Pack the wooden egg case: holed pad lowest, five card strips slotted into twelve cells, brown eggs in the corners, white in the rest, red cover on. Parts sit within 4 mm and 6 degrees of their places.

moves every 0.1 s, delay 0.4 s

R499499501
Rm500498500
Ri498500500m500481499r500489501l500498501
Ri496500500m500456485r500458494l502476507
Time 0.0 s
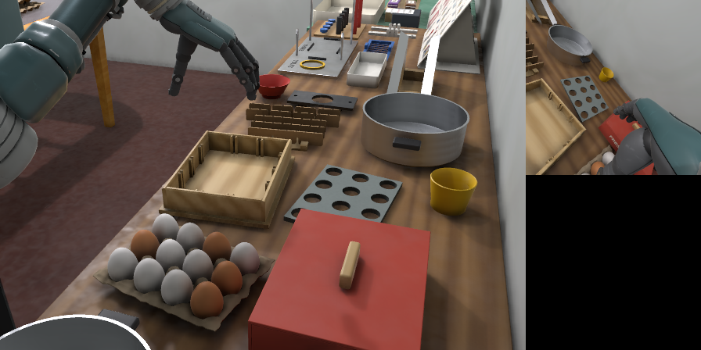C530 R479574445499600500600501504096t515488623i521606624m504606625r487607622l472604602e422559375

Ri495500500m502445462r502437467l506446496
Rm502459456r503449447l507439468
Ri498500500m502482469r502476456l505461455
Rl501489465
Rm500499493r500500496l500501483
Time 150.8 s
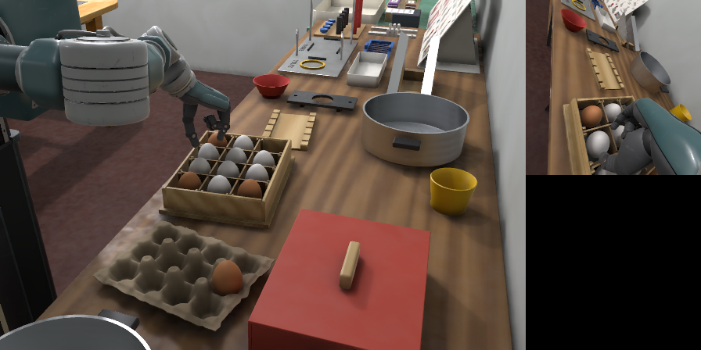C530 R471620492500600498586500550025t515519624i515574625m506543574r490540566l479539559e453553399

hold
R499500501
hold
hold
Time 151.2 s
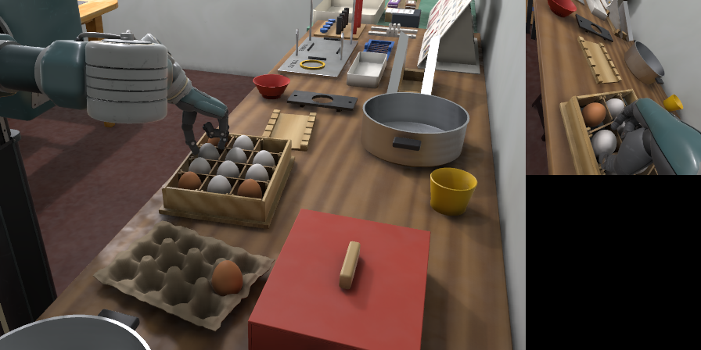C530 R470625493503600494591500542025t515519624i515574625m506543574r490540566l479539559e456556405

R499503501
R499505501499500499500
R499505501
R499504501
R500503501
Rt501498500
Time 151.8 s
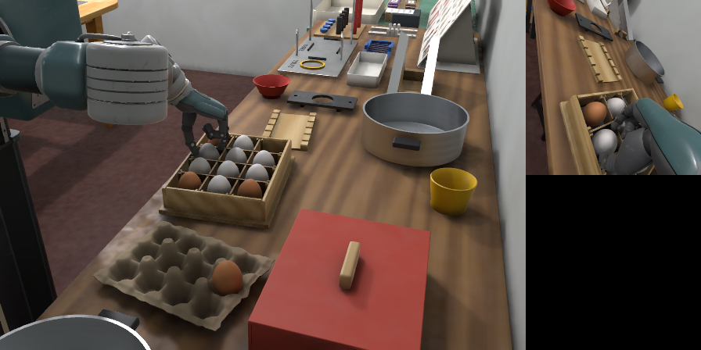C530 R470626493503600493591500542024t515520624i515574625m506543574r490540566l479539559e457557405

hold
hold
Ri500495500
R499503500500501500500
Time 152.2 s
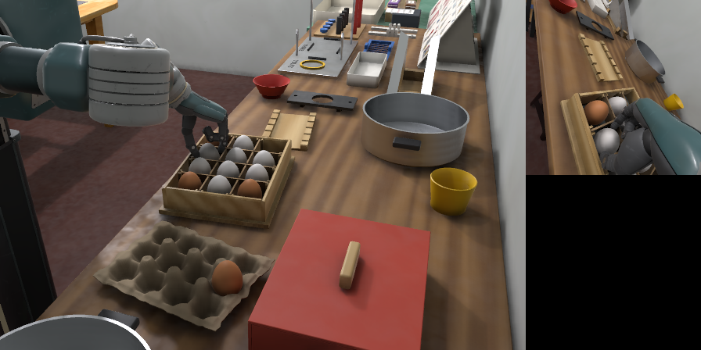C530 R470626493503600493591500542024t515520624i515574625m506543574r490540566l479539559e457557406

Ri500495500
R499502501500499500500t500503500i500496499
Rt501512498i501488497m500500498r500500498l500500498
Rt502521496i502480495m500500497r500500497
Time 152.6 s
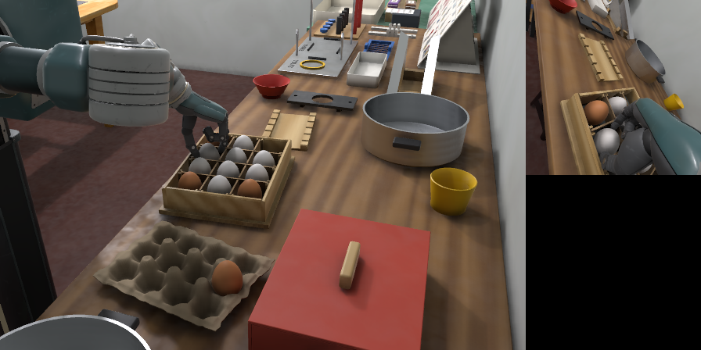C530 R470626493503600493591500542023t515520624i515572625m506543574r490540566l479539559e457557406

Rt502523495i503478494m500500497l501500497
Rm500500497r500500497
Rt502523494m500500497r500500497l501500498
Rm500500497l500500498
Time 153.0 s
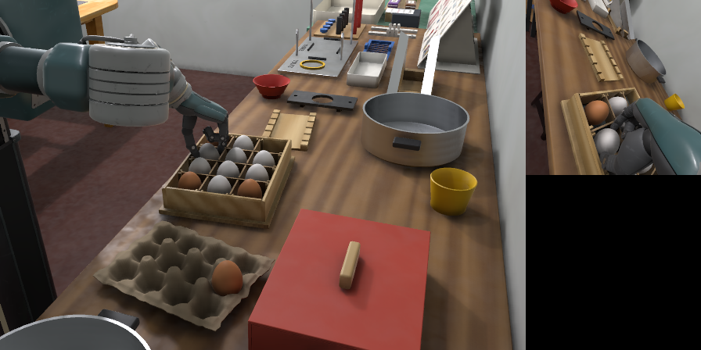C530 R470627493503600493590500543021t514521624i515571625m506544573r490540565l479540558e457557406

Rm500500497r500500497l500500498
R499501501
R500499501m500500497r500501497l500501498
R500498500503499502500
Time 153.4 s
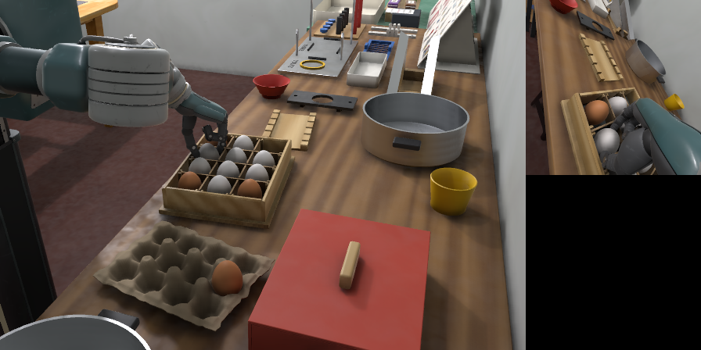C530 R470626493503600493590500543020t515522624i515570625m506544569r491540561l479540555e457557406

R501498499506498503500t502519496i502481495m500500497l500501498
R501498498508498504500t502512498i501488497m500501498r499501498
R501499498509498505500t502509499i501490498l500501499
R501500498508497505500m500501499r499501499l500501499
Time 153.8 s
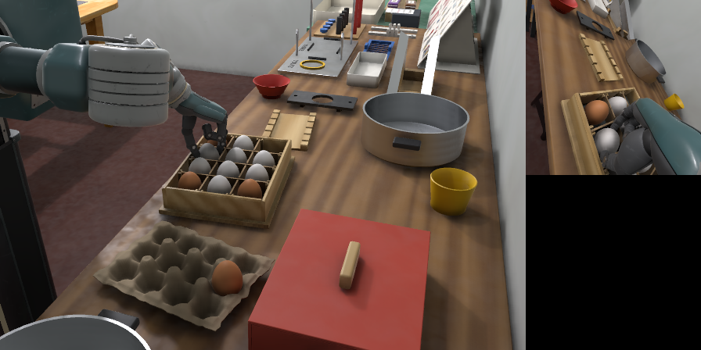C530 R470626493503600493590500543020t514522624i515570625m506544566r491540558l479540553e456557404

R501500498507498504500t501510498r500502499
R500500500504499502500
R500501501
R500503502
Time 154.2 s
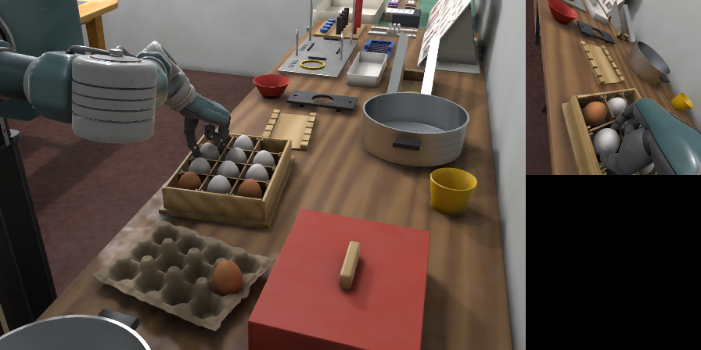C530 R471626493496600506589501546021t515521624i515570625m506544563r490541556l478541551e452560396

R499503501
hold
Rt501513498i502488498
R499502501t501515497i502486497
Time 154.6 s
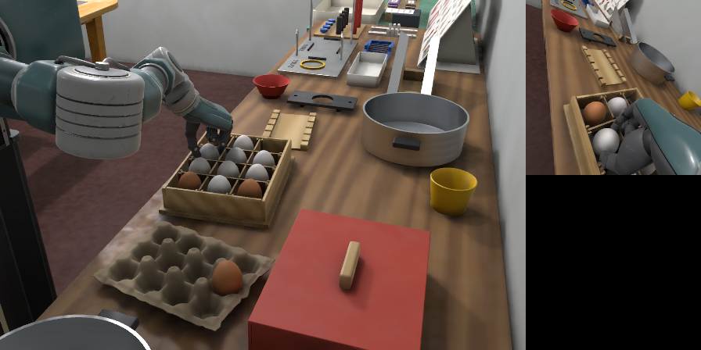C530 R471626492493599510588501547021t515521624i515570625m506545563r490543556l478542551e450561394

Rt501518496i502484496
Rt501514497i502487497
Rt500505499i500496499
R499502501500501500500t500499500i500501500
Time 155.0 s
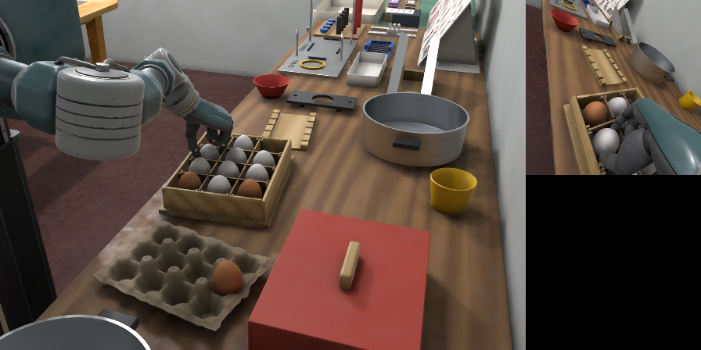C530 R471626492493599510588501547021t515521624i515570625m506545563r490543556l478542551e450561393

Rt500498500i500501500
R499502501499500500500t500497500i500502500
R499500501499499500500i500502500
R499499501
R499497500t500496500
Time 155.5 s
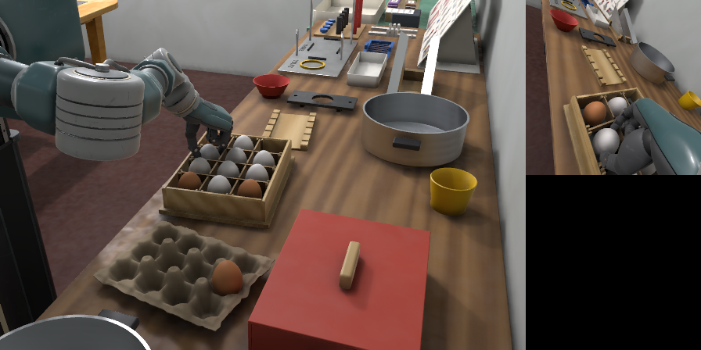C530 R471626492493599511588501547022t514521624i515571625m506545563r490543556l478542551e450561393

R499494500
R499490501
R499486502t500497501
R500485502t500501501i500501500m500499505r500498504l500498504
